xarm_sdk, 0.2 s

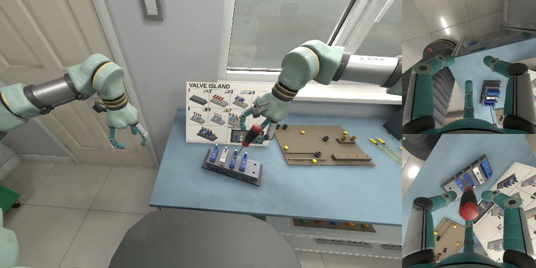R 493 -142 1017, 1 25 -97, 98 21 6, 54, tips 0 -35 147, 30 18 147, -30 17 147. L 458 278 980, 0 1 -100, 96 27 0, 62, tips 0 39 147, 34 -19 146, -34 -20 146. Base. Head 5 46. Camera 107 7 1393, 69 6 -72, 8 -100 0
right.set_servo_cartesian([493.5, -142.0, 1017.4, 176.2, -13.7, 103.0])
right.set_gripper_position(321)
right.move_thumb(0.0, -34.8, 146.6)
right.move_index(30.2, 17.7, 146.6)
right.move_middle(-30.0, 17.4, 146.8)
left.set_servo_cartesian([457.5, 277.8, 979.9, -180.0, -0.4, 105.5])
left.set_gripper_position(371)
left.move_thumb(0.0, 39.1, 146.7)
left.move_index(33.5, -19.5, 146.4)
left.move_middle(-33.7, -19.8, 146.3)
base.move(0.0, 0.0, 0.0)
head.move(4.7, 45.7)

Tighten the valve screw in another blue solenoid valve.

right.set_servo_cartesian([493.3, -141.4, 1016.8, 176.2, -13.7, 103.0])
right.set_gripper_position(320)
right.move_thumb(0.0, -34.9, 146.6)
right.move_index(30.0, 17.5, 146.5)
right.move_middle(-30.1, 17.4, 146.8)
left.set_servo_cartesian([457.6, 277.9, 979.8, -180.0, -0.4, 105.5])
left.set_gripper_position(373)
left.move_thumb(0.0, 38.7, 147.0)
left.move_index(33.6, -19.5, 146.3)
left.move_middle(-34.3, -20.0, 146.2)
base.move(0.0, -0.1, 0.0)
